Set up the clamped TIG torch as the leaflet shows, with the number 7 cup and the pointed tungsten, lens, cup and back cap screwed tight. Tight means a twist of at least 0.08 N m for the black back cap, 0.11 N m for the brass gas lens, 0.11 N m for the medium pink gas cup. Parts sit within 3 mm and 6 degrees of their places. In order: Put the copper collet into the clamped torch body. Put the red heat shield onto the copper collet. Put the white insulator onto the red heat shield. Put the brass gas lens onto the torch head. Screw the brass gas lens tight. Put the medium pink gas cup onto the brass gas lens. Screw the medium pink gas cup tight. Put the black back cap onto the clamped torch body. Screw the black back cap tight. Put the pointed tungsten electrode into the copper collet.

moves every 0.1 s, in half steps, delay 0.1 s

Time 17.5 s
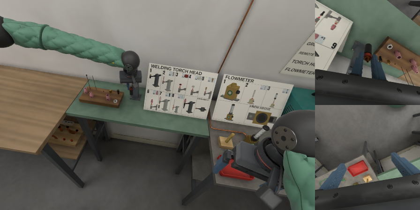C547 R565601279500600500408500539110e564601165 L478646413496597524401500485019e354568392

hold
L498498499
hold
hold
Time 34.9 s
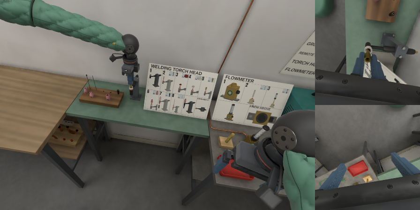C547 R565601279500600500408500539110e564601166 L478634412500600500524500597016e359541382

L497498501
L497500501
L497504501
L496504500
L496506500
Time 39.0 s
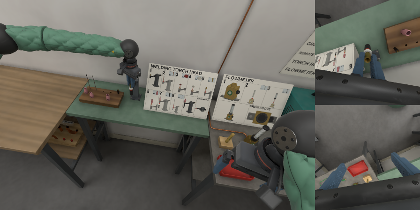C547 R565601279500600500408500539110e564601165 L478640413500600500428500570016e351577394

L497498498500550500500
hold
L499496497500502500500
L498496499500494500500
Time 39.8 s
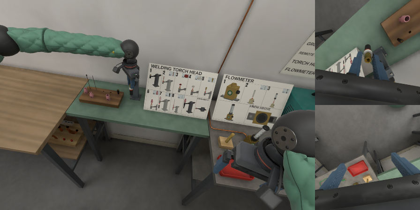C547 R565601279500600500408500539110e564600165 L478640413500600500433500575026e351577394

L497496498500386500500
L498496499500386500500e517492494
L498498499500386500500
L496496500500388500500
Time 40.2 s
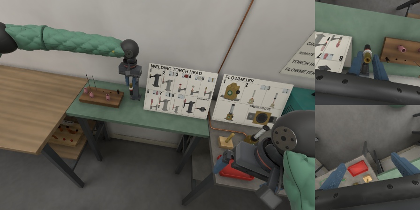C547 R565601279500600500408500539110e564600165 L478640412500600500401500512026e352575394

L496496500501386498500
L497496498501386498500e517488494
L497498498500384500500
L497494498500388500500
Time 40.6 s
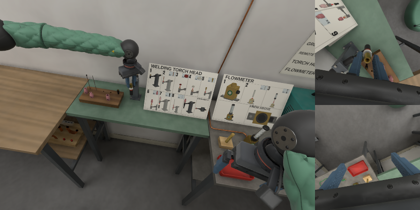C547 R565601279500600500408500539110e564601165 L478640412500600500432500427026e352570393

L497496498500388500500e520488493
L498496499501388498500
L498496499501388498500
L497496498498386499500e521486492
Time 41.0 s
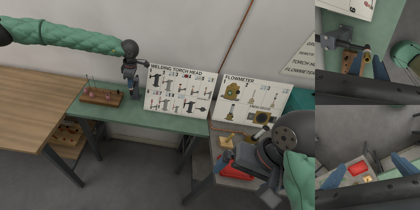C547 R565601279500600500408500539110e564600165 L478640412500600500497500400026e353566392

L497496498498388499500
L497496498500384500500
L498496499500388500500
L498498499500388500500
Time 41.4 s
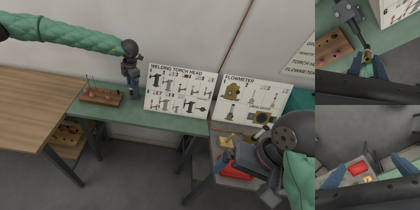C547 R565601279500600500408500539110e564601165 L478640412500600500580500440026e354560390

L496498500500388500500e526480487
L496496500500386500500
L496494500500384500500
L497496498500386500500
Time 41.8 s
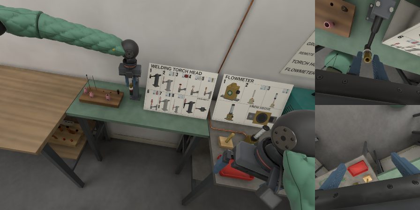C547 R565601279500600500408500539110e564601165 L478640413500600500600500508026e355555388

L498496496500388500500
L498496499500398500500e532480484
L498496499500412500474
L496496500500446500500
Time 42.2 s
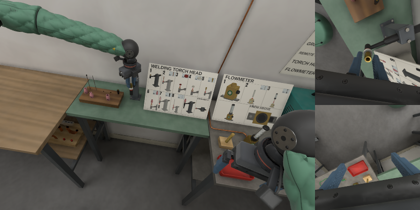C547 R565601279500600500408500539110e564601165 L478640412500600500563500577026e358549385

hold
L497498498500496500500
hold
L497498498
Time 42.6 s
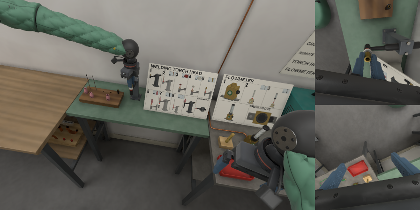C547 R565601279500600500408500539110e564600165 L478640413500600500543500590016e359546384

hold
hold
L497498498500536500500
L497498498500572500500
L497498498500596500500
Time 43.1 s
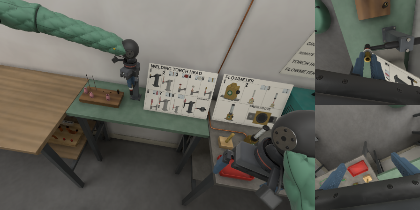C547 R565601279500600500408500539110e564601165 L478640413500600500557500582016e358547384

L497498498500606500500
L497498498500612500500
L497498498498614499500e508544514
L497498498498614499500
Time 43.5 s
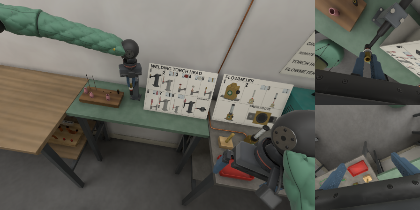C547 R565601279500600500408500539110e564601165 L478640412500600500600500508016e355555388

L497498498500614500500
L498498499500612500500
L498498499500614500500e512538507
L498498499501614498500
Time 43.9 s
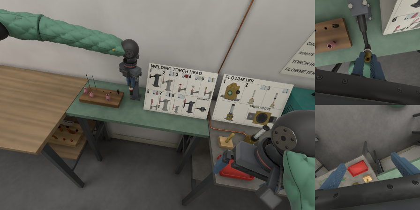C547 R565601279500600500408500539110e564600165 L477640413500600500580500440016e354560390

L498498499501616498500
L498498499500612500500
L498498499500614500500e511532504
L499498497498614499500
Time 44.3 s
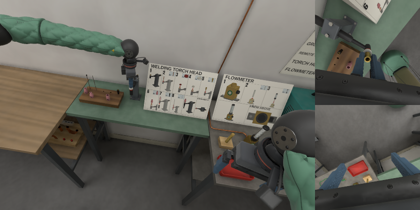C547 R565601279500600500408500539110e564601165 L477640413500600500509500400016e353566392

L499498497500616500500
L499498497500614500500
L498498496498614499500e512528503
L498498496498614499500
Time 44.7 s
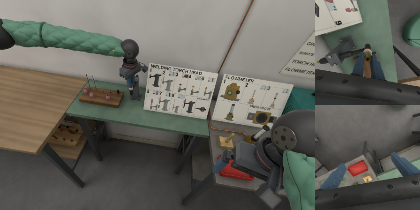C547 R565601279500600500408500539110e564601165 L477640413500600500431500427016e352570393

L498498496500614500500
L498498496500612500500
L498498496498614499500e518524501
L498498496498614499500
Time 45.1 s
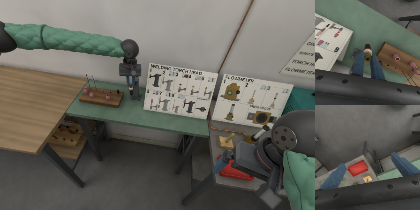C547 R565601279500600500408500539110e564601165 L478640413500600501400500502016e351574394

L498498496500614500500
L498498496500612500500
L498498496500604500500
L498498496500590500510
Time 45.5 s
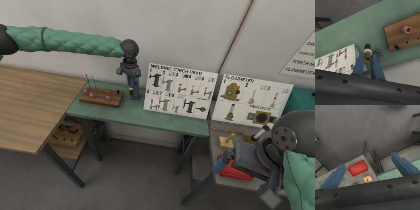C547 R565601279500600500408500539110e564601165 L478640413500600500433500575016e351577394

L497498498500554500500
hold
L497498498
L497498498500496500500
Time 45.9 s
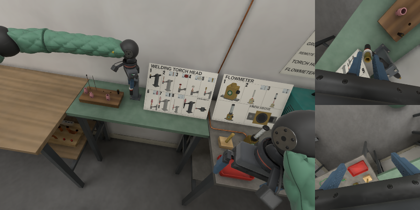C547 R565601279500600500408500539110e564601165 L478640413500600500461500592026e351579395

L497498498500470500500e521496496
L498496499500436500500
L498494499500410500500
L497496498500394500500
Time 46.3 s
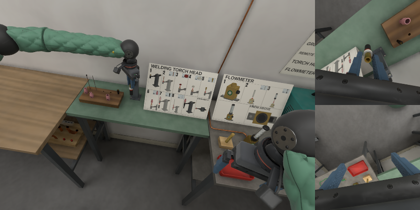C547 R565601279500600500408500539110e564600165 L478640412500600500434500575026e351577394

L496496500500390500500
L496498500498386499500e515490495
L497498498499386497500
L497496498500388500500
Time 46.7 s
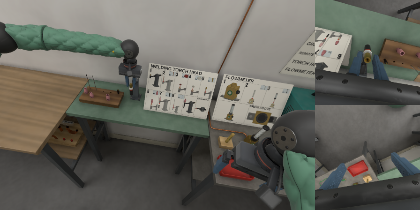C547 R565601279500600500408500539110e564601165 L478641413500600500400500494026e351574394

L497494498500386500500
L498496499500386500500
L497498501500386500500e520490493
L498498499500386500500
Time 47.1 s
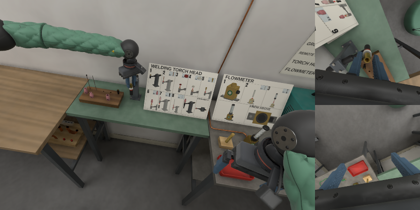C547 R565601279500600500408500539110e564601165 L478640412500600500431500428026e352572393

L497494498500388500500
L497496498500386500500
L497496498501386498500e520486493
L497498498501388498500
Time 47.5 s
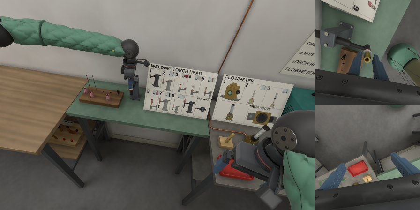C547 R565601279500600500408500539110e564601165 L478640412500600500506500400026e353568392

L497496498500386500500
L497498498500388500500e527484490
L498496499500388500500
L498494499500386500500
